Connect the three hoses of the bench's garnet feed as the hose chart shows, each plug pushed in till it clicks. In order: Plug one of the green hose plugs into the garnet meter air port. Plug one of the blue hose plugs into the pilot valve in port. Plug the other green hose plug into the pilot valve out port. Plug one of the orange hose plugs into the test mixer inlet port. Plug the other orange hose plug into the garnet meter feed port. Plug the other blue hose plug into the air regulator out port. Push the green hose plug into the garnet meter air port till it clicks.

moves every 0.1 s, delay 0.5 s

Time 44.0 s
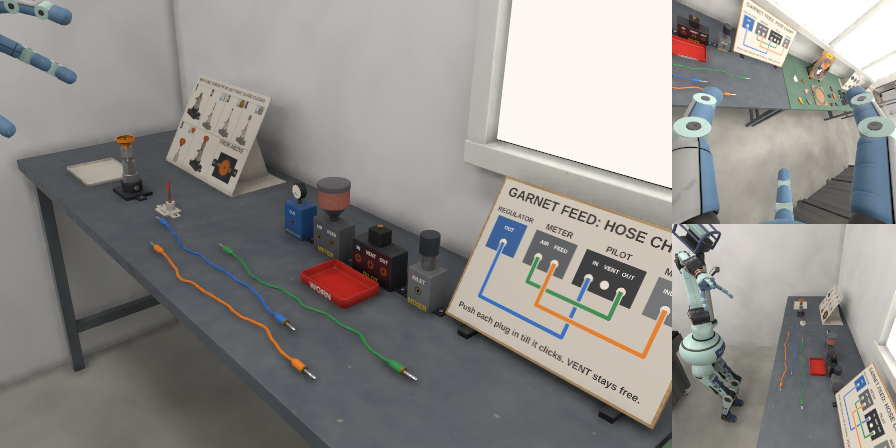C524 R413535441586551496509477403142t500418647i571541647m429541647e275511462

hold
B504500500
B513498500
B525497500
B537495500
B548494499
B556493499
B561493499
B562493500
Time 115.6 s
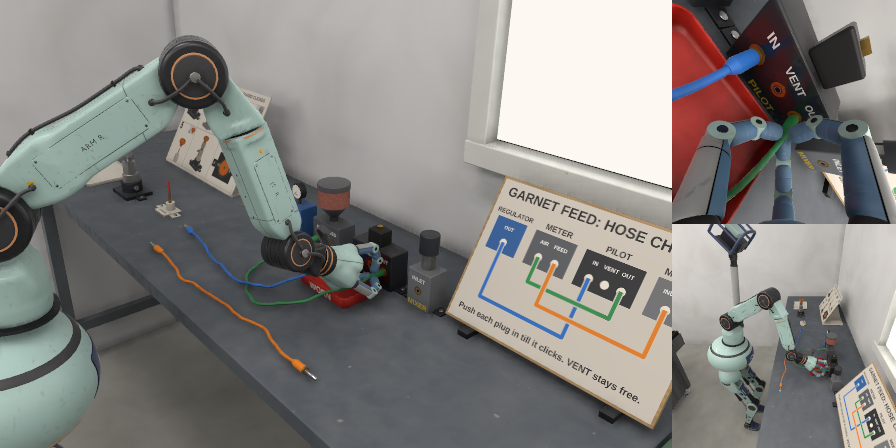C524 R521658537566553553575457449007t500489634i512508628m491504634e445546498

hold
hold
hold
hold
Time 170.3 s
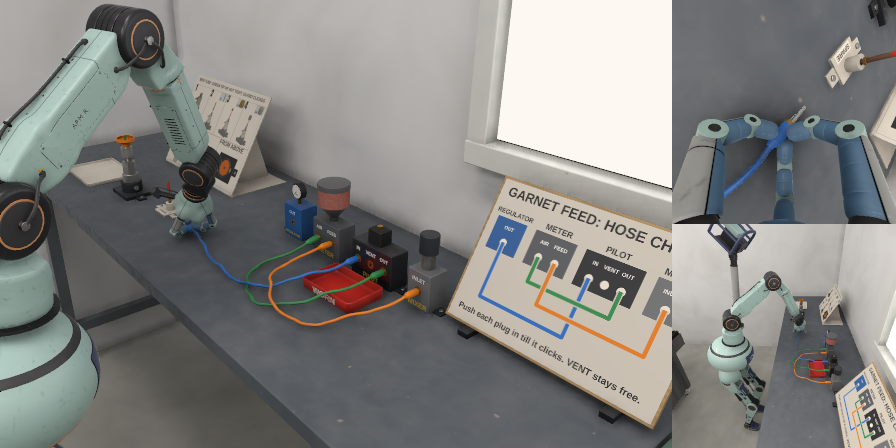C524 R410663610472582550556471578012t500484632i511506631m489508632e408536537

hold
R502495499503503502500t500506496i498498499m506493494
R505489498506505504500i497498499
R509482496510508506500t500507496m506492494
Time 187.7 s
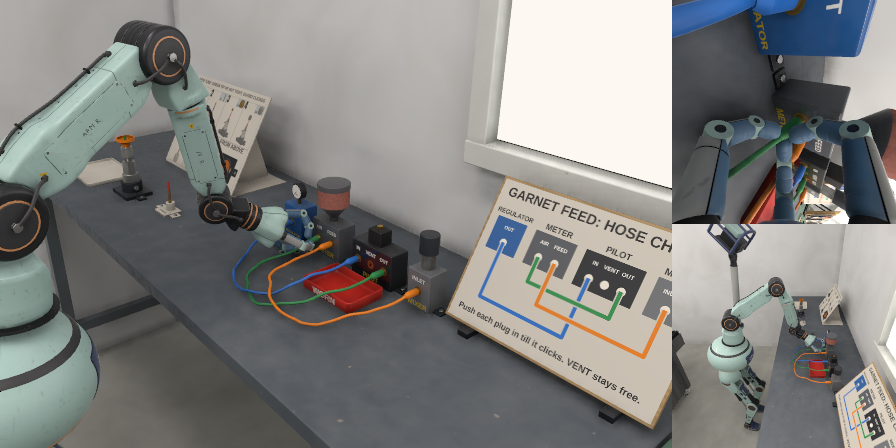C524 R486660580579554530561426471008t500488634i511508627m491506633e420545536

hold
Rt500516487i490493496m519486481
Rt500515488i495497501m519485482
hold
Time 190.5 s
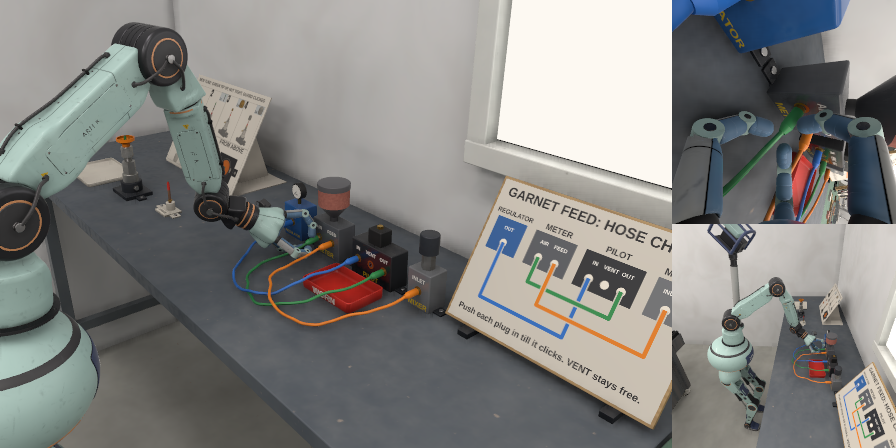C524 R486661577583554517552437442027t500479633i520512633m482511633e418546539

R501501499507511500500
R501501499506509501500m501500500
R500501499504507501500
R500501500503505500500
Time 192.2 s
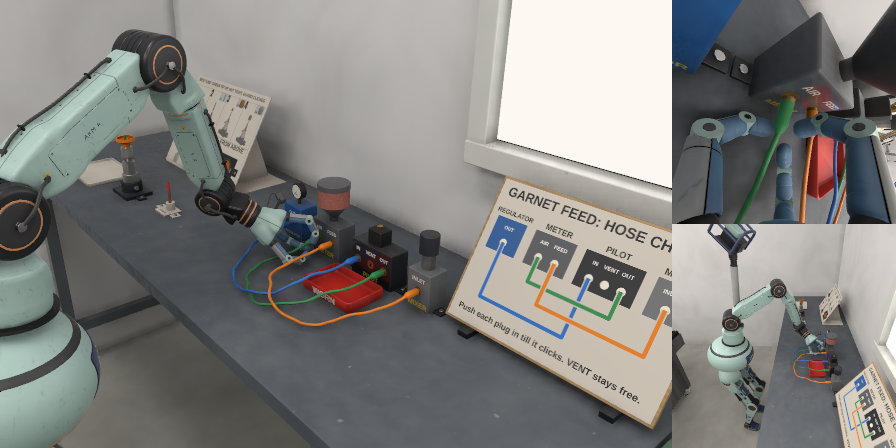C524 R487662576584555500529455415025t500479633i517510632m482511633e416549542

R501498500
hold
R500498499
R501498499t500502499
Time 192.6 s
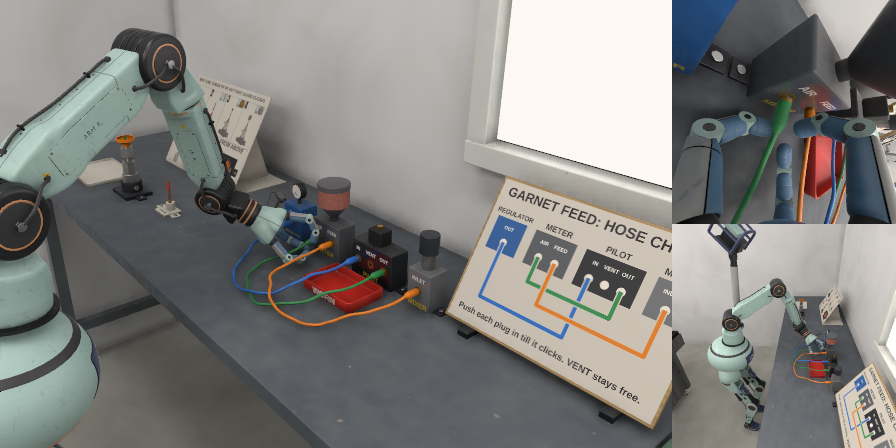C524 R487661575584555500529455416026t500479633i517510632m482511633e416549542

R501498500
R501497500
hold
R501497499t500504498
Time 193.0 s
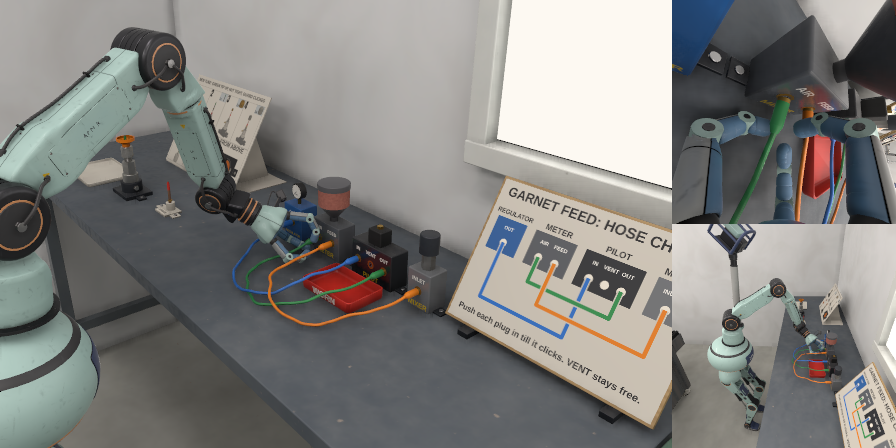C524 R488661575584555500529455416026t500478633i517510632m482511633e416548542

hold
R501496500
Rt500505497
Rt500506497
Rt500507496
hold
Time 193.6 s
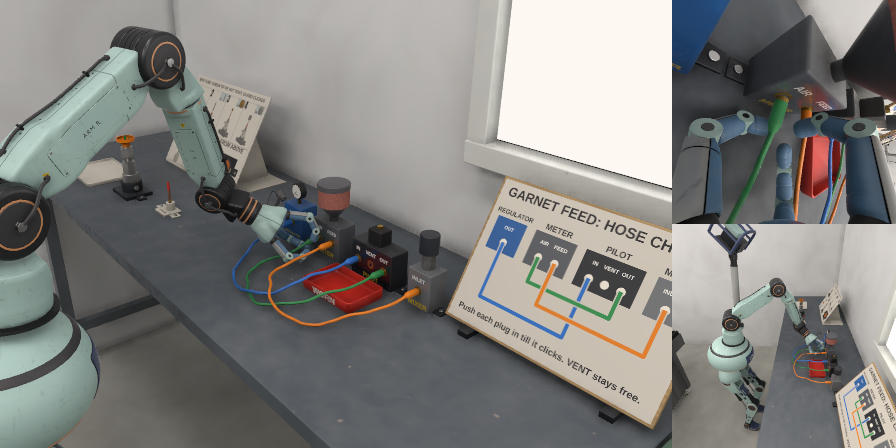C524 R488660575584555500530455416027t500477634i517510632m482511633e416548541

R502496499
Rt500508496
Rt500508495
R502495499t500509495
hold
R503494499t500509494
R503493498t500510494
R503493498
R503492498t500511493
R504492498t500512493
R504492498502501499500t500513492
R504491498t500514492
Rt500515491
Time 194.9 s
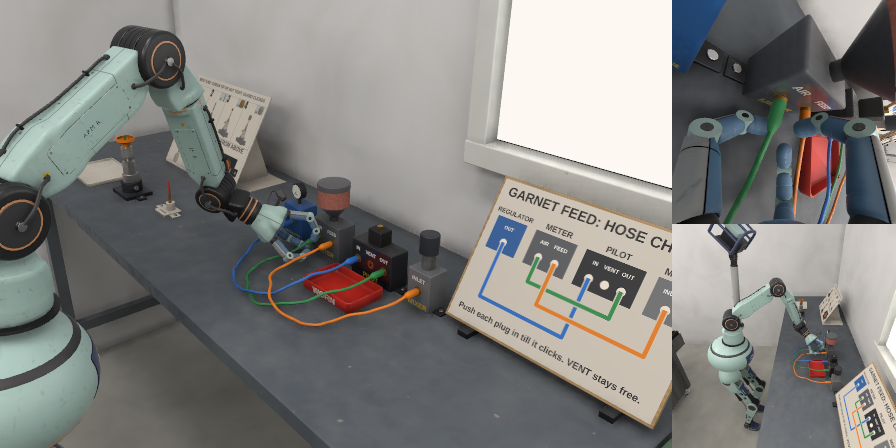C524 R488660575584555500530454416028t500475634i517510632m482511633e416547541

R500499499501500500500
R500499500t500516490
Rt500515491
R501496499502501500500t500513491
hold
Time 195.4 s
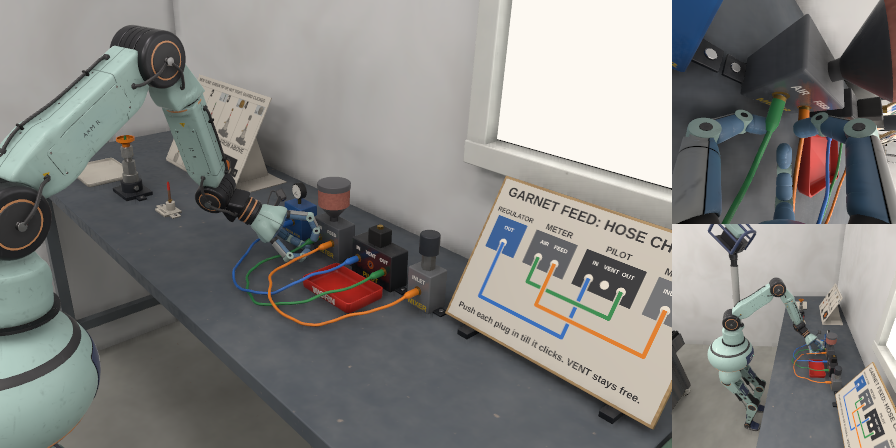C524 R488660574584555500530454416028t500475634i517510632m482511633e416547541

hold
R499495502503501500500
R498495505504502500500t500510493
R498496506
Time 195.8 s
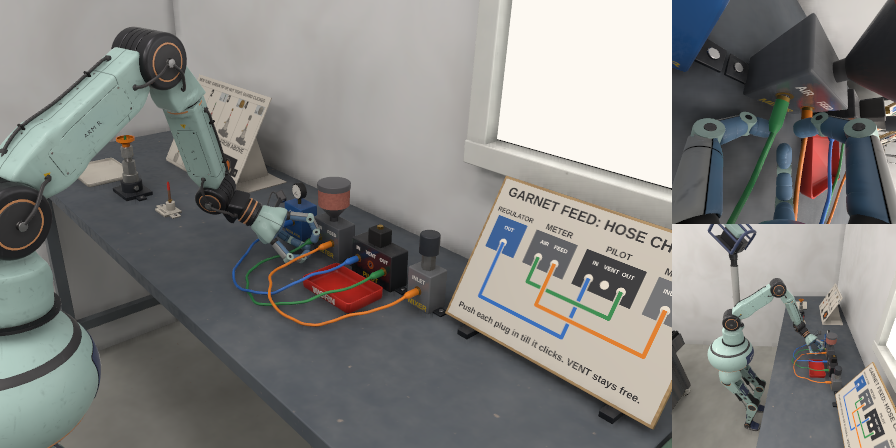C524 R488661575584554500530454416024t500480632i517510632m482511633e416548542

R498495506
R499494506t500506494
R501494506t500504495
R503494505t500503496
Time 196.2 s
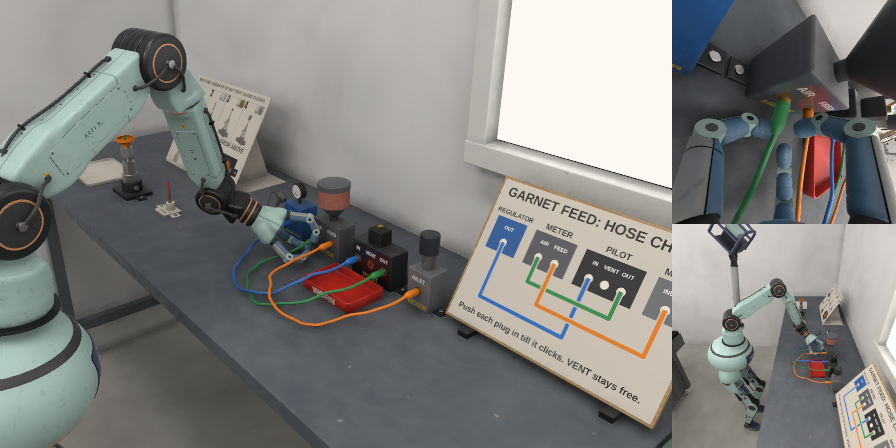C524 R488661576584554499528456415023t500483632i517510632m482511633e416549542

R505495503t500502499i496498501m504497500
Rt500499502
R502498500t500498502i496498500m505497500
Ri495497500m505497500
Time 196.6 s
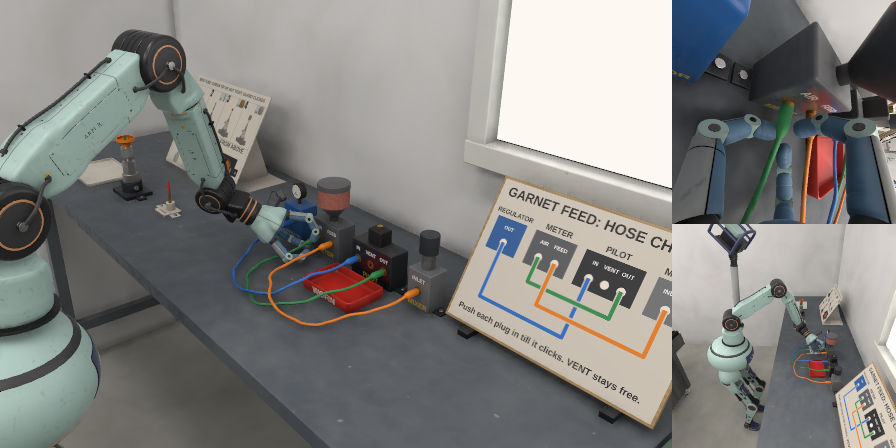C524 R487661578584554500528456415022t500484630i517510632m482511633e416549543

Rt500502499i497498497m503498497
Rt500511494i487493490m512493490
Rt500519487i479488479m521488479
Rt500525481i474485471m526485472
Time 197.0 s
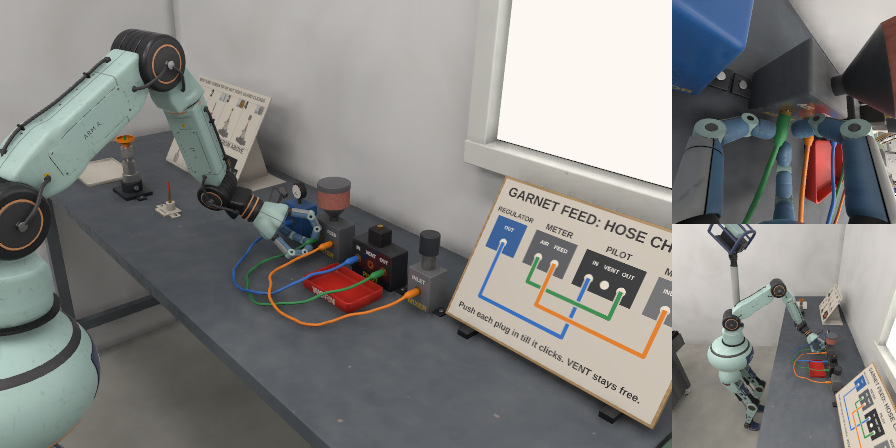C524 R488660579584554500528457414019t500481632i514508633m486508633e416549543

Rt500525481i479484475m524486474
Rt500525482
Ri479484475
Ri479484476m524486475
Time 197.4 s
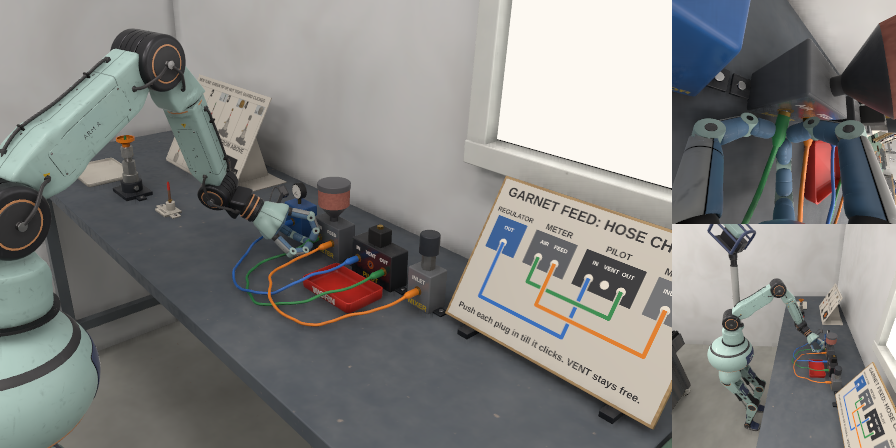C524 R489660579584554500528457414008t500482631i505507628m492505629e416549543

Rt500523483i480485478m522486477
R500498499t500521486i483486482m520488481
R499500499t500519487i485487484m519489483
R499502498499500500500t500518489i486488487m517490486
R498502497t500517490i488489488m515491488
R497502497t500515491i489490490m513491489
Rt500515491i490490490m512492490
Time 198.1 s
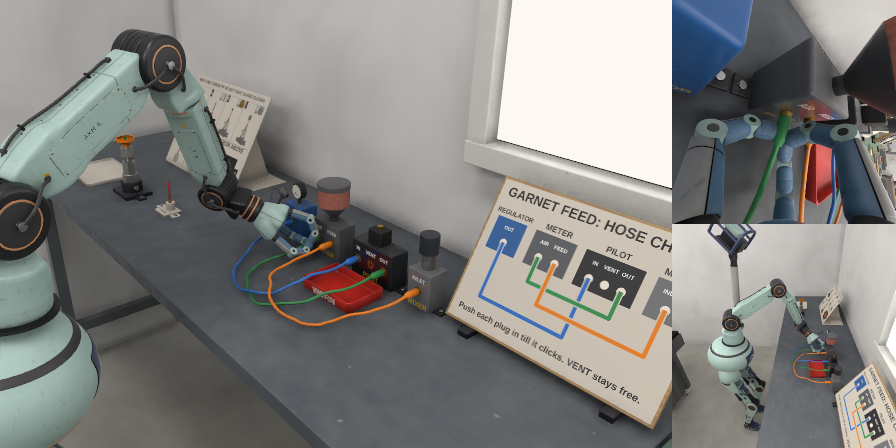C524 R488660579584554500528457414006t500483632i504507629m493505630e416549543

R497503496t500513492i492491492m510493492
R496503496t500512493i493492493m509494493
R496502496i493493494m508494494
R496502496t500511493i493493494m506495494
R495502495t500511494i494494495m505495495
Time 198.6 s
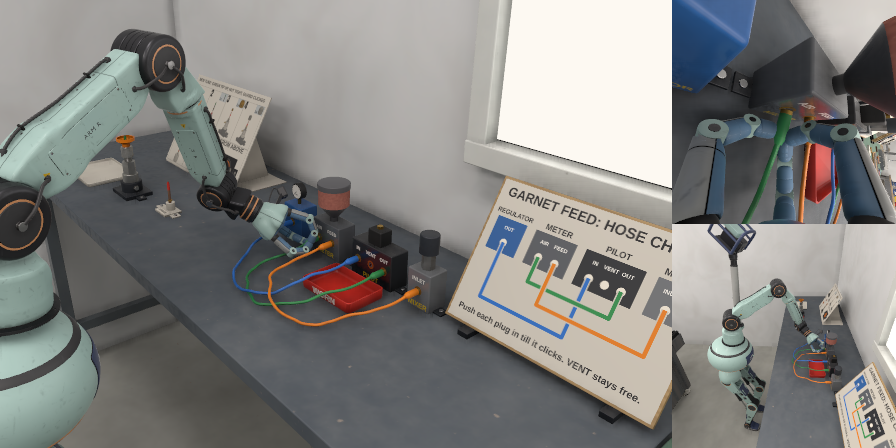C524 R488660579584554500528456415006t500483633i505507630m493505630e416549543

Rt500510495i494494496m504496496
R496501497i495495497
R497500498t500507496i497497498m502499498
Rt500506497i498497499m502499499
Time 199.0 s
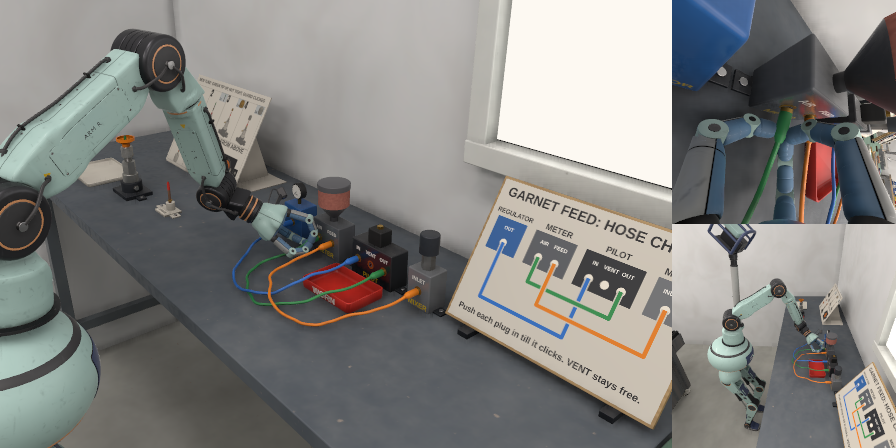C524 R488660578584554500528456415006t500483634i506506631m495505631e416549543

R498499499t500505497m501500499
R498499499i499498500m501501500
Rt500504498i499499500m500501500
Ri500499500
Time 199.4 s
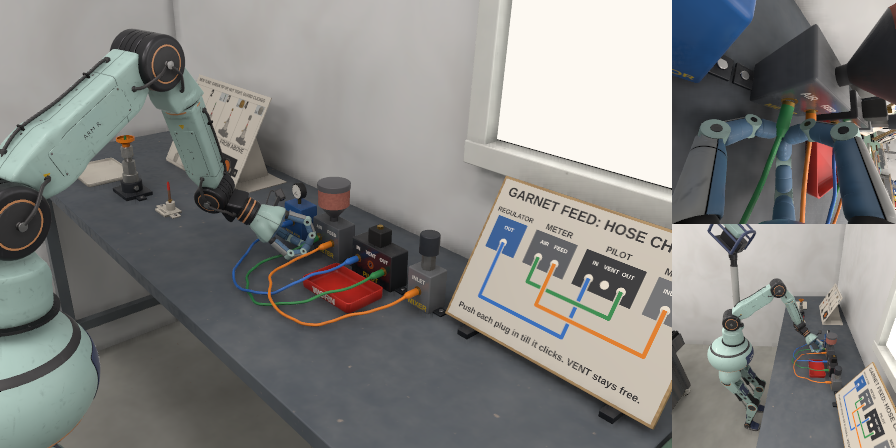C524 R487661577584554500528456415004t500485634i506505630m494503631e415549543

Ri500499500
Rt500502498i503500500m498502500
Rt500497498i507503501m493505501
Rt500494499i511505501m490506501
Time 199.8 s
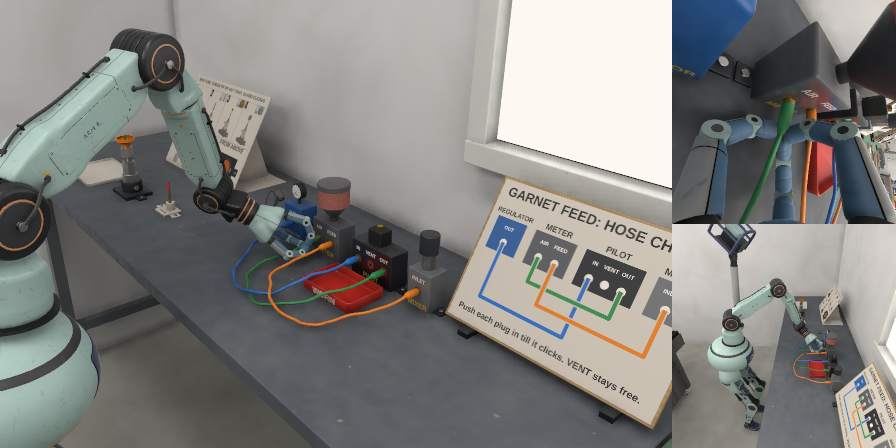C524 R486661577584554500528456415005t500485634i507505632m493503632e415549543

Rt500495499i510505501m491505501
Rt500496499i506503500
Rt500499499
Rm499501500
hold
R501502499
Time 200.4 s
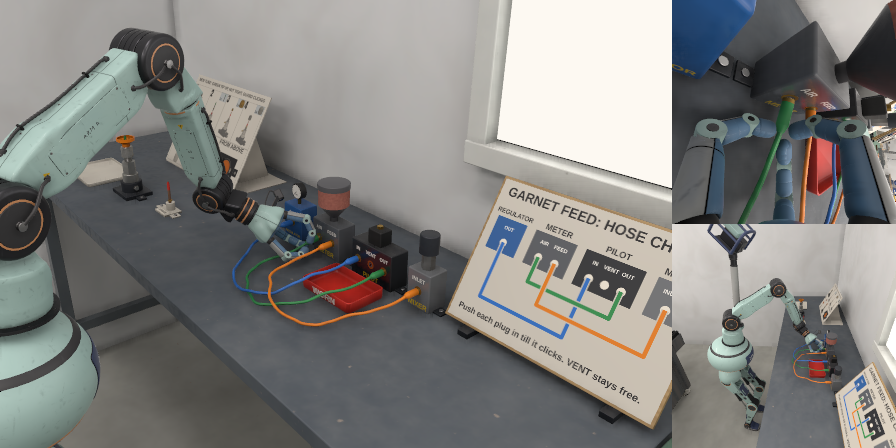C524 R486661576584554500528456415021t500480633i516509633m485509633e415549543

R502503499499500501500
R503502498
R503501497500500500500
R503500498
R502498499
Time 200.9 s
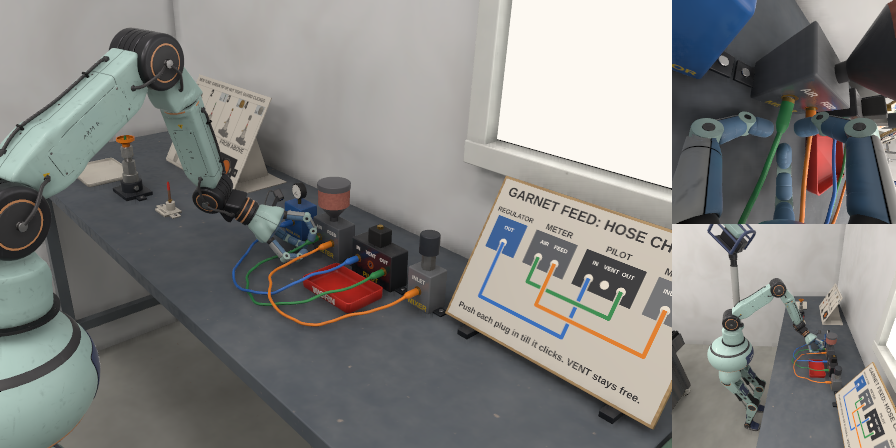C524 R486661576584554500528456415026t500479632i518510632m482510633e415549543

R501497499
R501497498
R502497499
R502497499
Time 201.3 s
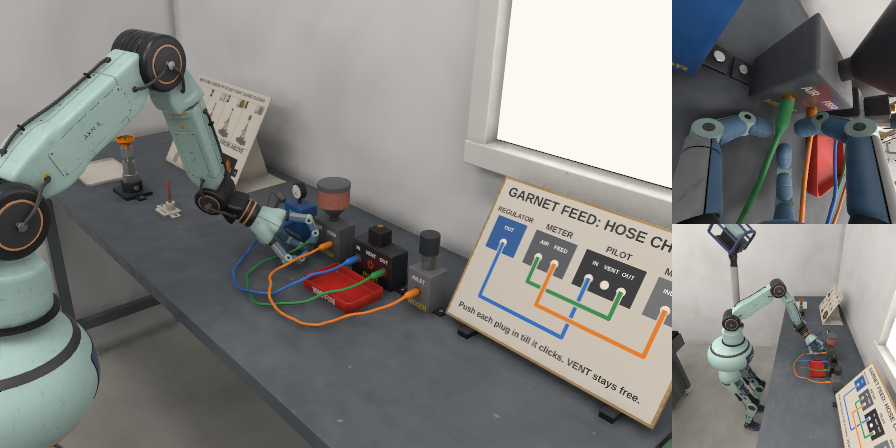C524 R487662575584555499529456415026t500479632i518510632m482510633e416549542

R502497499
R502496499t500502500
R503496499
R503495499t500504499
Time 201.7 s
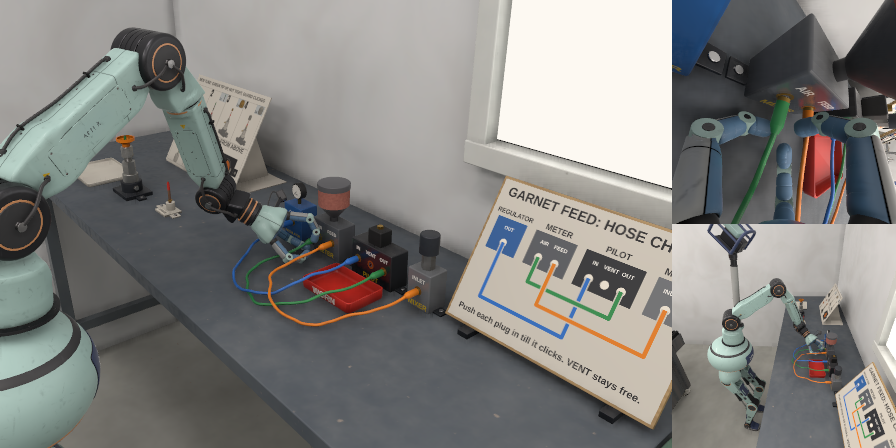C524 R488661575584555499529455415027t500478633i518510632m482510633e416548542

R503495499
R502497499
R502497499
R502496499t500504498
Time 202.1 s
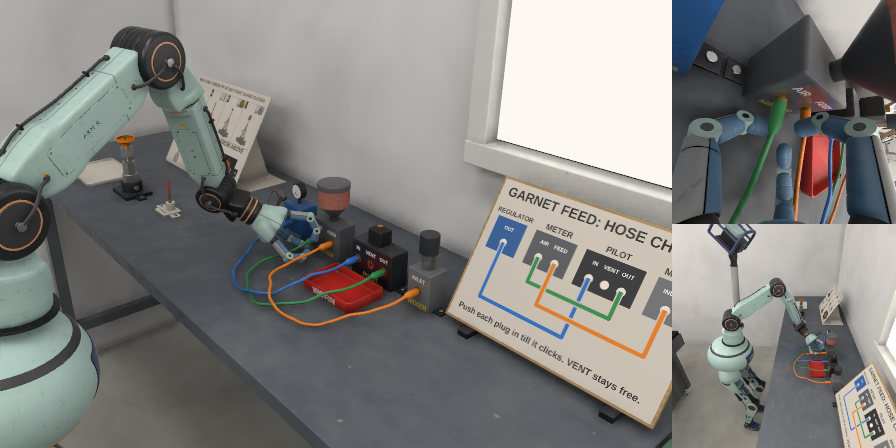C524 R488660575584555500529455415028t500476634i518510632m482510633e416548541

hold
R502496499t500505497
hold
R502495499t500506496
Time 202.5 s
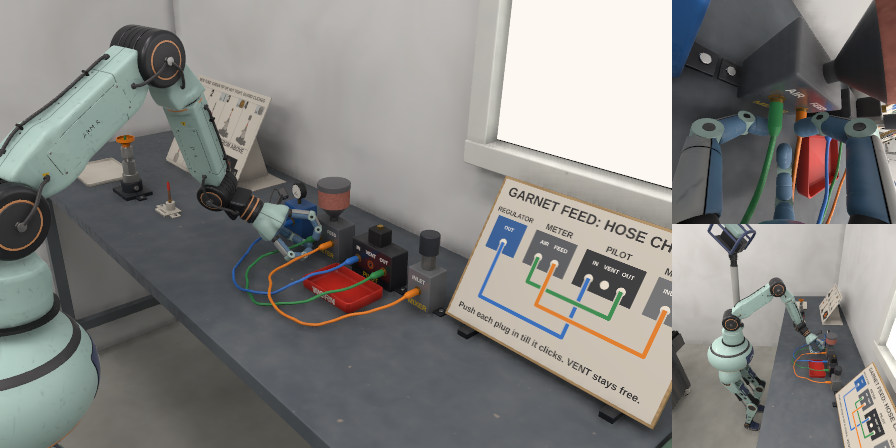C524 R489659574584555499529455415027t500477634i518510632m482510633e416547541

Rt500507496
Rt500508495
Rt500509495
hold
Rt500510494
hold
Rt500511494
Rt500511494
hold
R501496500t500511493
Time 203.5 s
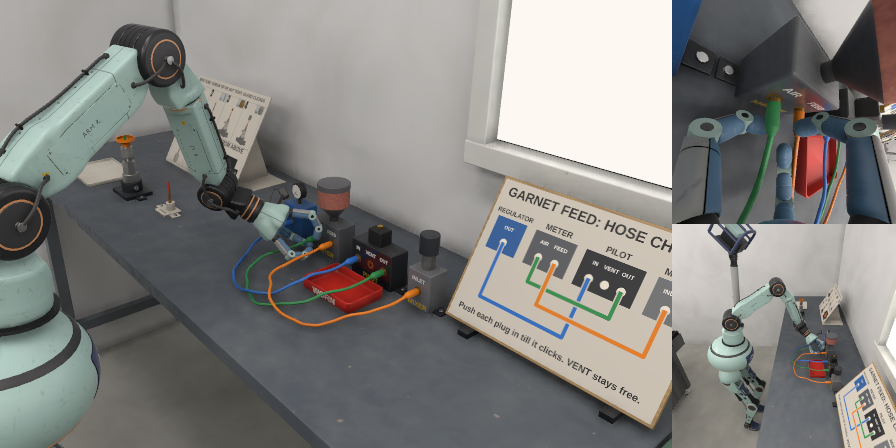C524 R489659574584555499529455416027t500477634i518510632m482510633e416547540

R499496501501500500500t500512493
R498496502499498500500
R497496503497495499500t500506496
R496496503495492499500t500506496i493496496m507496496
R496497503492490499500t500511492i485492490m515491489
R497498502491488498500t500517488i479489484m521488483
R498499501491488498500t500500501i504502504m496502504
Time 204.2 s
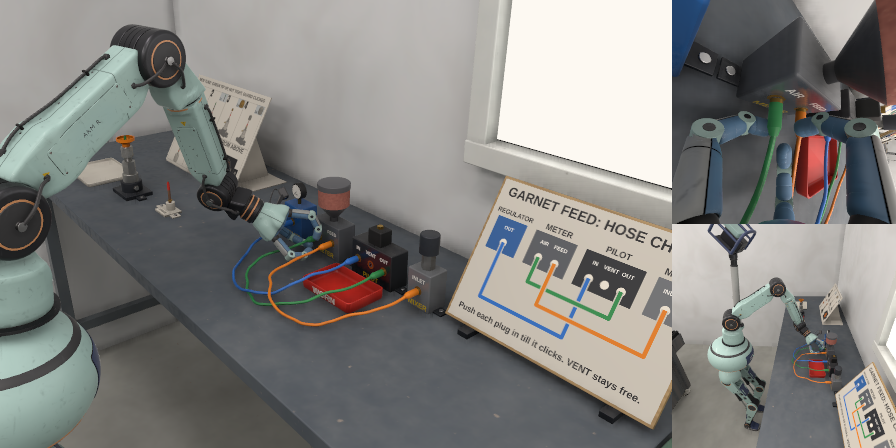C524 R489659575584555499530453417026t500479633i518510632m482511633e416547541

R498499501491488498500m490506508
R498499502491488498500m489507508
R499501502490488498500t500498501i506503503m495503503
R499501502490488498500t500499500i502501501
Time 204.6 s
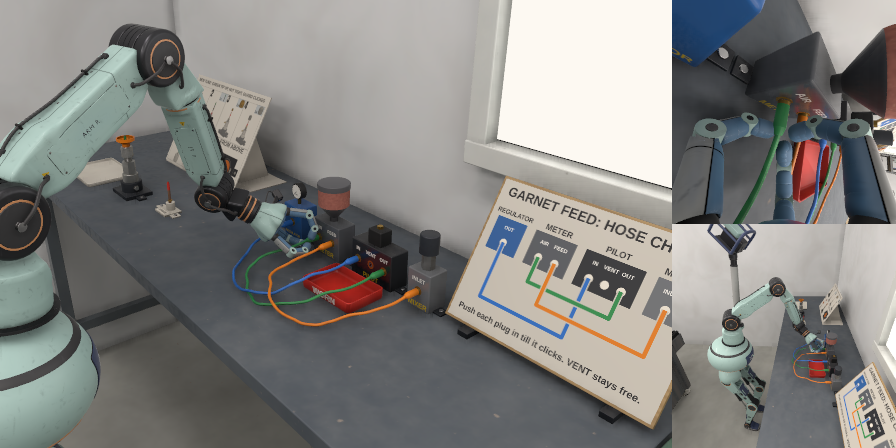C524 R487659576585553505540443428005t500484631i507504625m493503625e416547541

R499501502491489497500t500500499
R500501502492490497500
R500501502493491498500t500501500
R500501502495493498500
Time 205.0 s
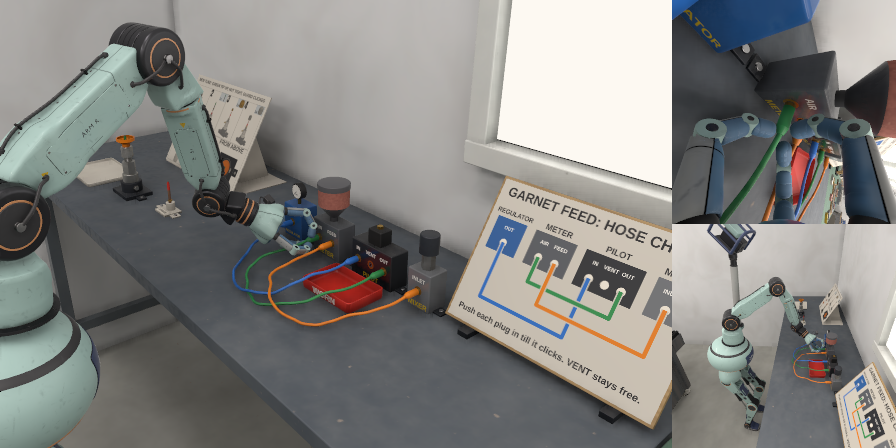C524 R487658577585551513549433445021t500481633i516509633m484509633e417546540

R500501501497495498500
R500500500498497499500i499499499
R501500500
hold
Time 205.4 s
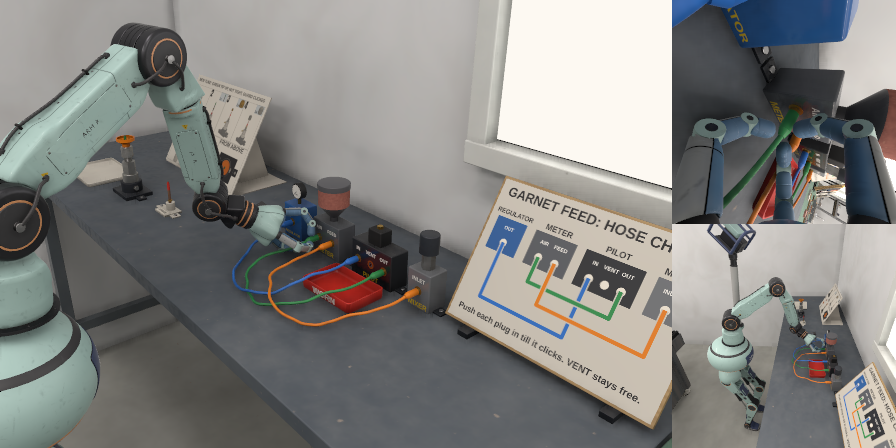C524 R487658578584550520554425462022t500481632i516510633m484509633e418546539

R500500500499500500500
Ri499499500
hold
Ri498499500
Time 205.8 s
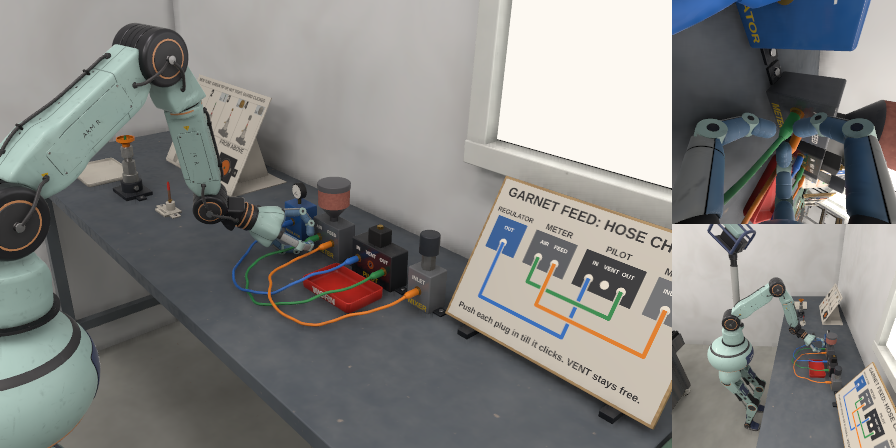C524 R487659579584549522554422467021t500482633i517509633m484509633e418546539

Rt500505500i499500500m505498500
R500501500i500500499
R501502500501500500500t500505500i500501500m505497500
Rt500504500i500500499m505497500
Rt500504500i500500501m505497500
R501500501t500499500m505497500
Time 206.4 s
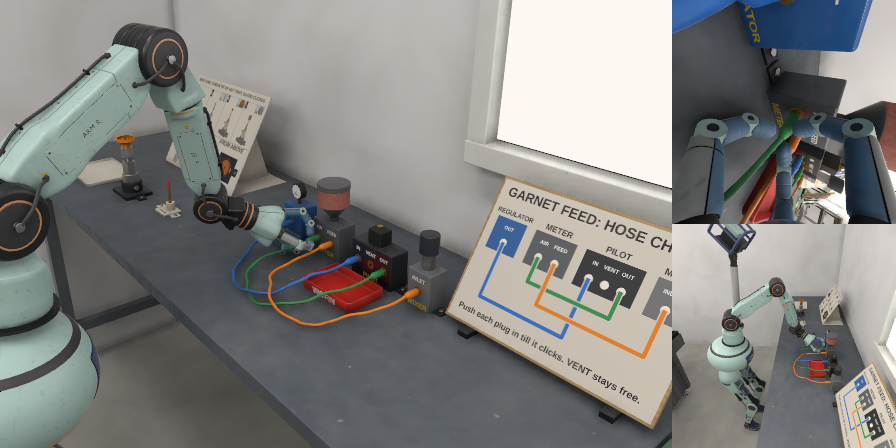C524 R487659579584549522554422468021t500482633i516509633m484509633e418546539

R501499501t500500499i499499500m501499499
Rt500510492i486492491m513492488
R501499502t500520485i476486479m523487475
R502499503t500521484i474485476m525486473
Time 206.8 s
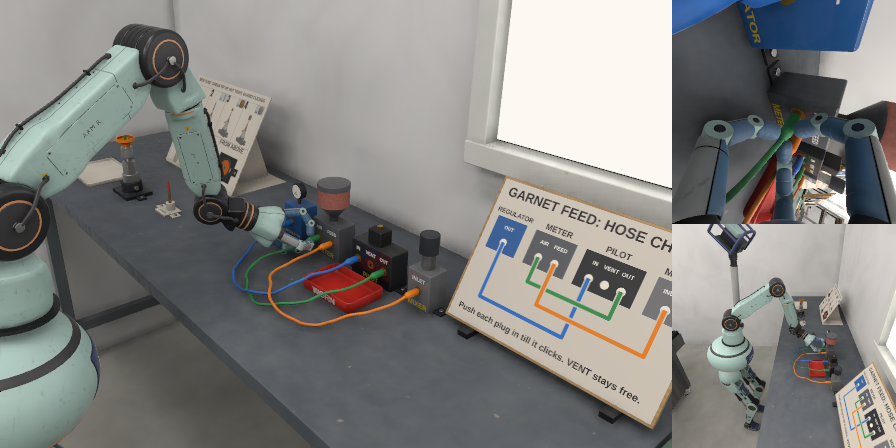C524 R487659579584549523554422467013t500488633i517510632m490506633e418547539

R504499503i475485478
R505499504t500522482i474485478m526485470
R507500506t500524479i474485477m528484466
R509500507i475485478
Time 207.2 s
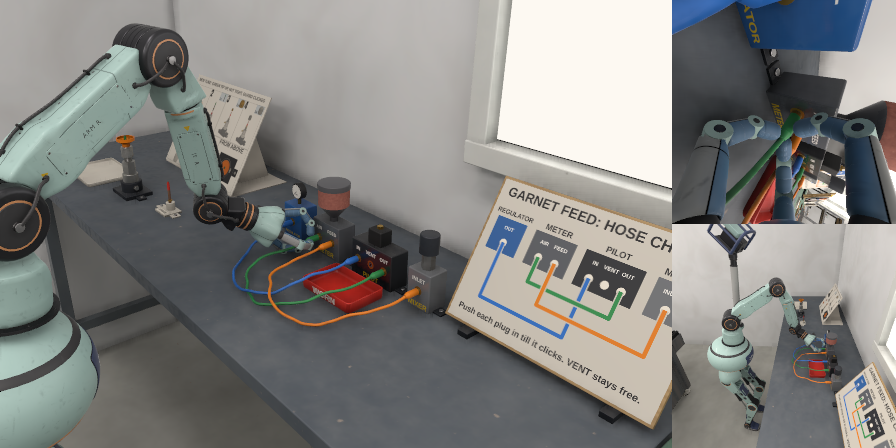C524 R487659579584549523554422467011t500489632i517510632m492504632e418546539

R509499507t500524478i476486480
R509499507500500499500i477486482
Rt500523480i490494498m529483467
R505497505i493496501
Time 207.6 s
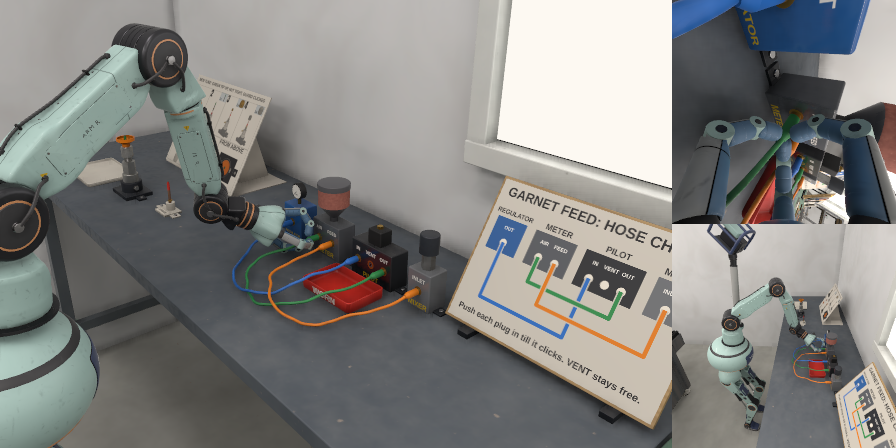C524 R487659579584549523554423468008t500489633i513507627m491504632e418547539

R502497503
R500498501t500524479i492495498m530483466
R499498500t500525478i491495496m530482464
hold
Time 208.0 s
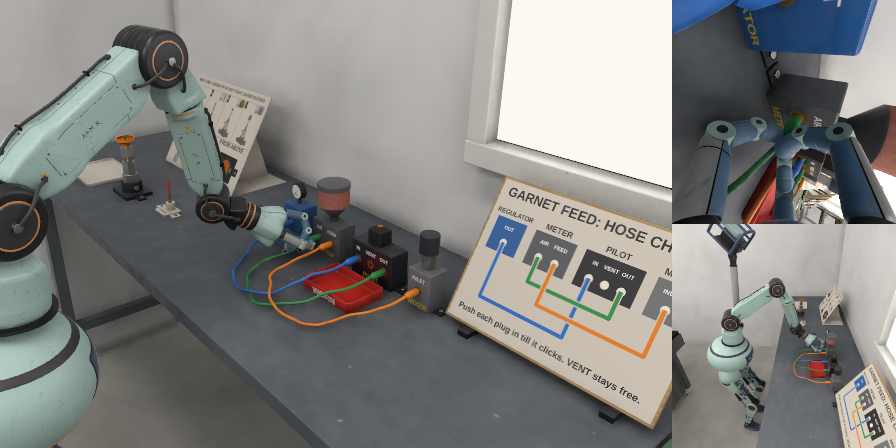C524 R488659579584550522555422468000t500491631i498499615m492505631e419547539

R500498500t500525476i490493493m531481462
hold
hold
R500500500500500500500
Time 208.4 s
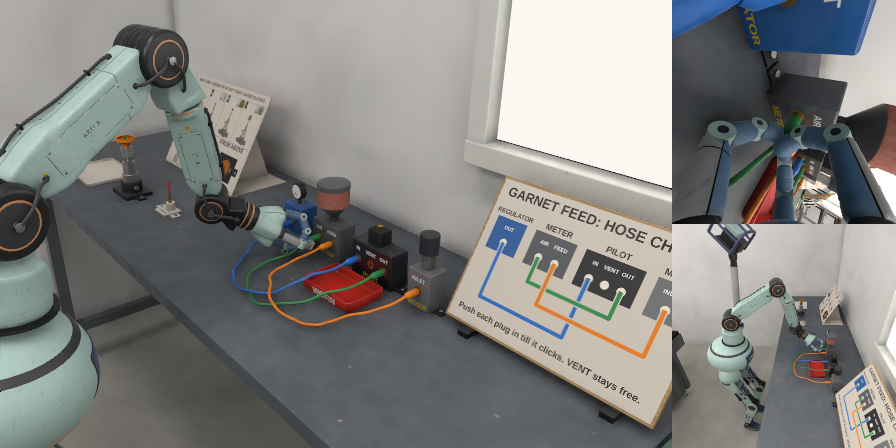C524 R487659579584549522554422468000t500491633i497499618m492506633e418547539

hold
hold
hold
Rt500524477i490494494m530481464
Rt500514487i499498502m520487479
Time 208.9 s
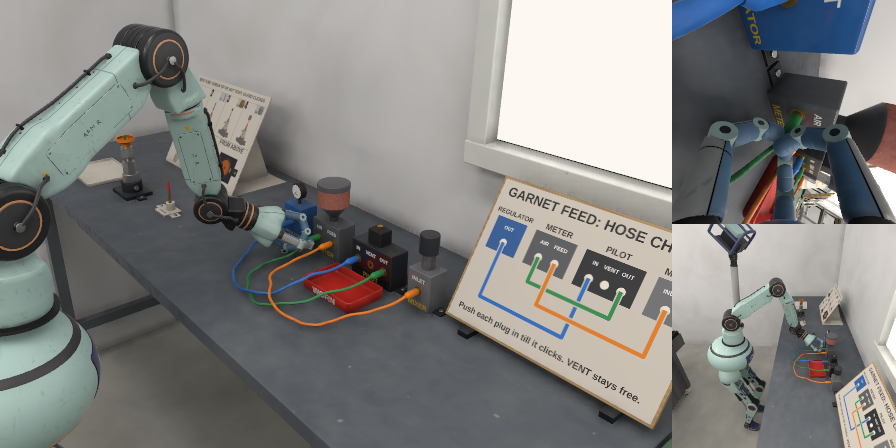C524 R487659579584549522554422468000t500492633i497499619m493506633e418547539

Rt500499496i512506510m502497494
Rt500491499i518510513m492503499
Rt500490499i521511515m491504499
Rt500491499i522513515m491503499
Rt500497500i519511512m496502500
Rm499500500
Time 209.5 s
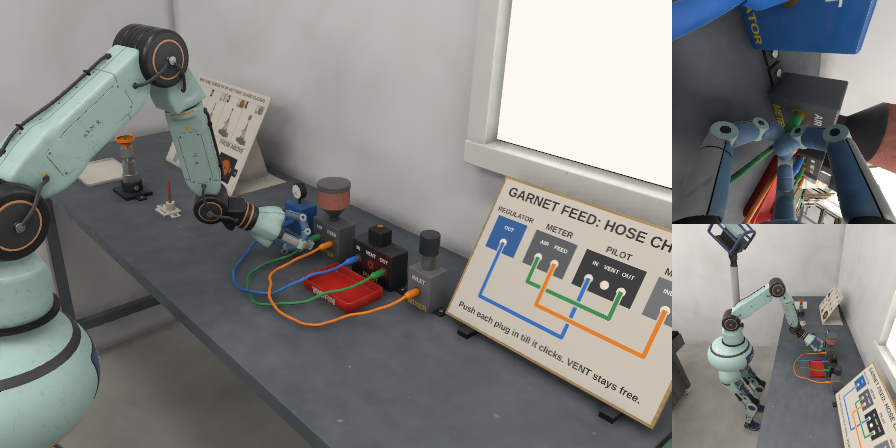C524 R487659579584550522554422468000t500491634i498499620m492506634e418547539

R498498499i499499500m501500501
R492491499i493496497
R486482497t500501500
R481473492
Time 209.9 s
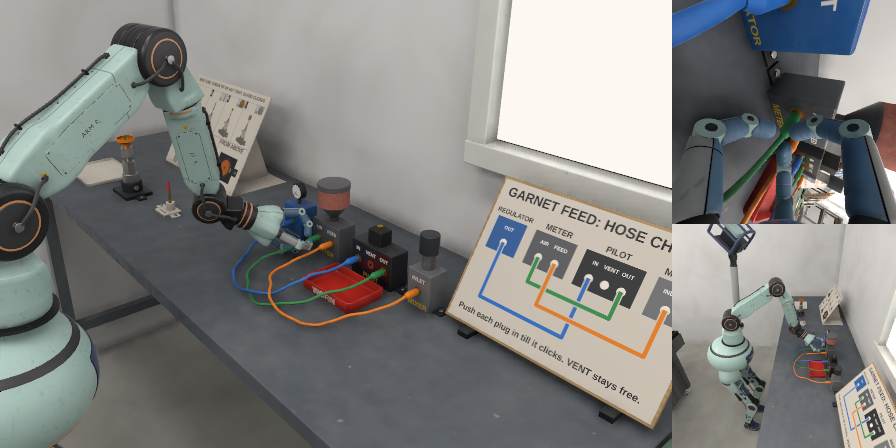C524 R487659579584549522554422468025t500480632i519511634m483509632e418546539

R477468487501500501500t500490501i507504499m491505500
R475464484503499503500t500484504i516509506m483510507
R475463481505499505500t500483506
R476462479507499508500i510506505
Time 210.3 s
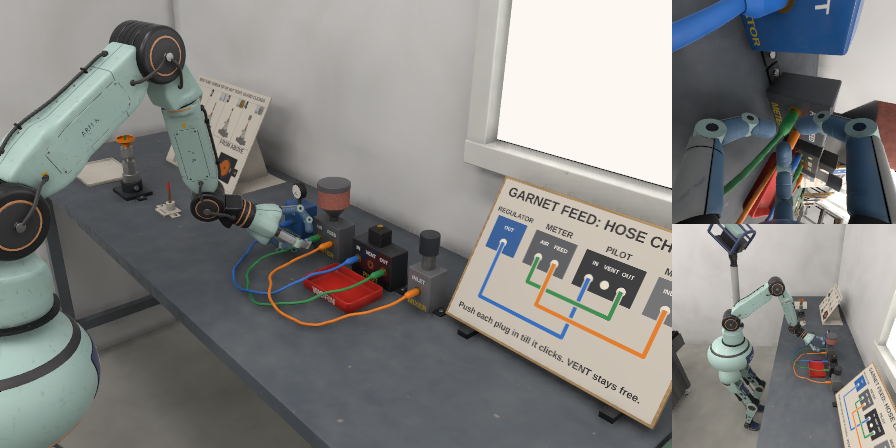C524 R484655578584549522554422468022t500482632i518510634m484509633e416543538

R477463478508499510500
R477463477509499511500
R478463476508499512500
R479463476508498513500
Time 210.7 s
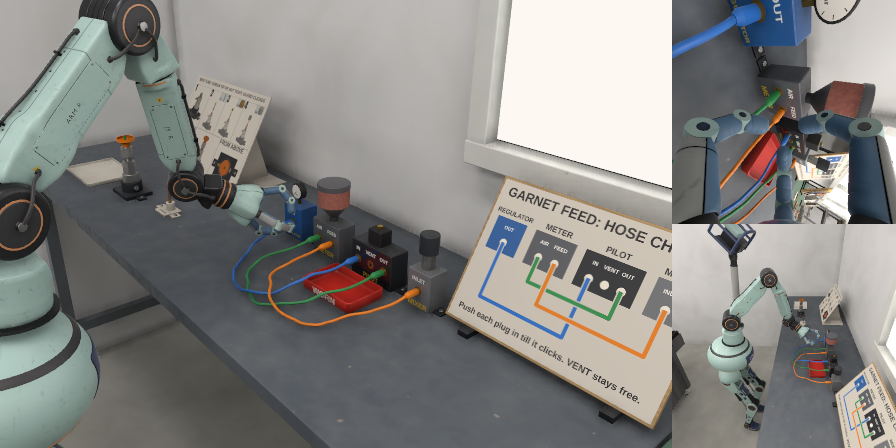C524 R473640572582552526558426465050t500468636i529516638m471517638e407527527

R479463476507498513500
R478462475506499512500t500499501
R479465477505499511500
R483471481504499509500
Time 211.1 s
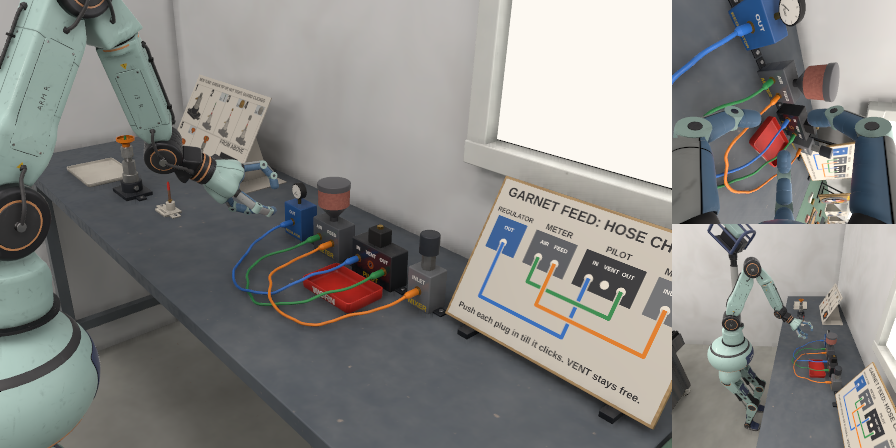C524 R462624562572560534569441458059t500463639i532519639m467519640e394510505

R487478486502499507500
R491485490501499505500
R495491495
R498496498500500501500
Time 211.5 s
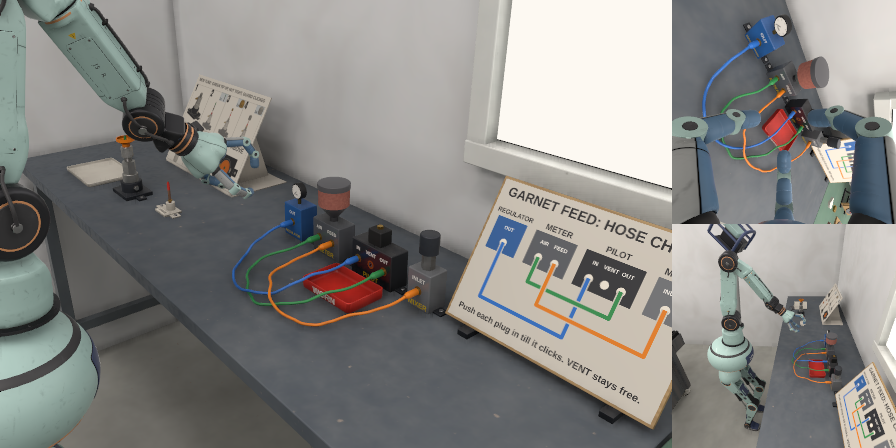C524 R452608552561567542579457455059t500462639i532519639m467519640e376503480

hold
hold
hold
hold
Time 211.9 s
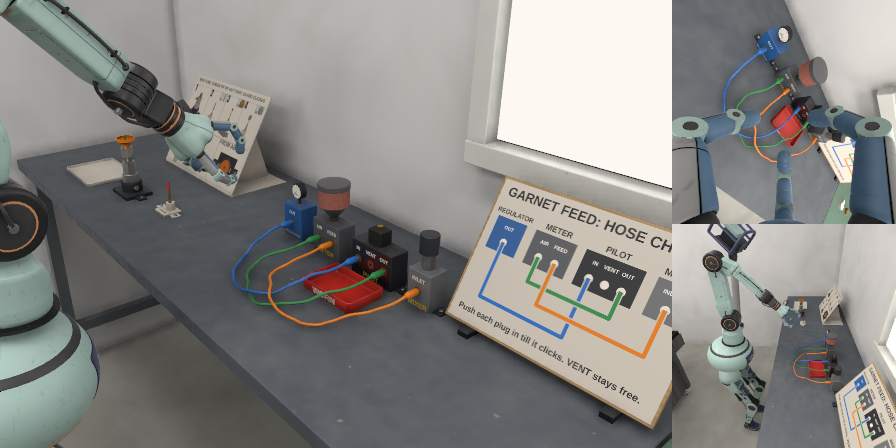C524 R448601547555570545582464455059t500462640i532519639m467519640e367502470

hold
hold
hold
hold
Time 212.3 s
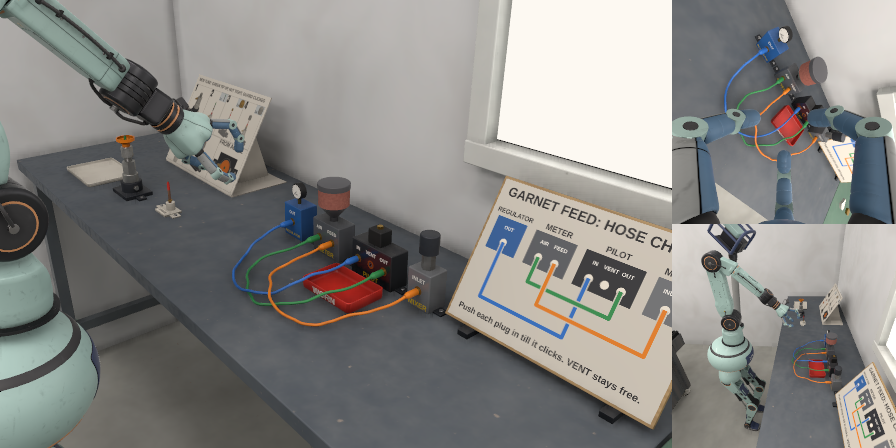C524 R448601547555570545582464455059t500462640i532519639m467519640e366502470

hold
hold
hold
hold
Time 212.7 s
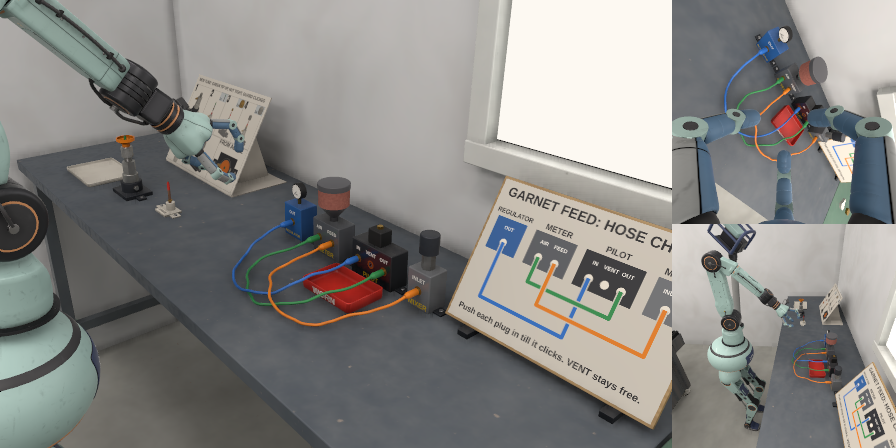C524 R448601547555570545582464455059t500462640i532519639m467519640e366502470

hold
hold
hold
hold
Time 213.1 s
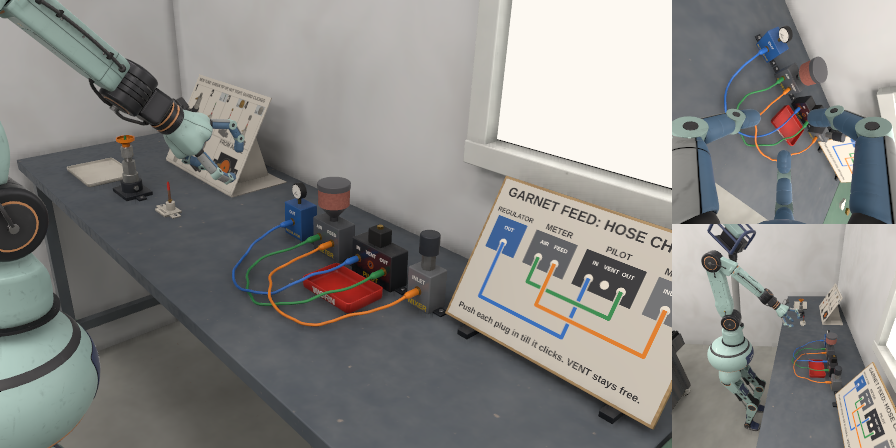C524 R448601547555570545582464455059t500462640i532519639m467519640e366502470

done
